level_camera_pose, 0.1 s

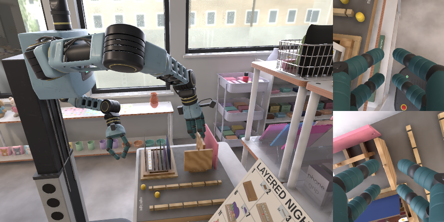R 117 409 736, 27 96 3, -22 9 -97, 21, tips 19 -18 131, 19 19 131, -19 19 131, -19 -19 131. L -209 528 758, 23 78 -58, -96 11 -24, 9, tips 19 13 131, 19 -13 131, -19 -13 131, -19 13 131. Base. Camera 637, -1 39 92, 100 2 0
R529602434527596503478509403021t500500500i500500500m500500500r500500500 L448632440523578442404511476009t500500500i500500500m500500500r500500500 B500500500

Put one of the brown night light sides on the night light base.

R530613437522598502504501400022 L448632440523578442403511476009i500501500
